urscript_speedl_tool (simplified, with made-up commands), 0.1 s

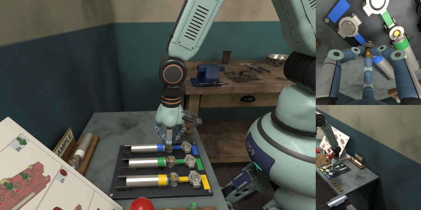R 36 382 434, -1 100 0, -91 -1 -41, 11, tips 0 -16 146, 11 7 144, -10 5 144. Base. Camera 432, 0 48 88, 100 1 0

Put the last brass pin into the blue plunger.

speedl(in_tool([0.000, 0.000, -0.017, 0.00, 0.00, 0.00]), a=5)
rq_move(205)
set_thumb([0.000, -0.063, 0.002])
set_index([0.060, 0.041, 0.009])
set_middle([-0.070, 0.052, 0.009])
set_base([0.000, 0.000, 0.00])
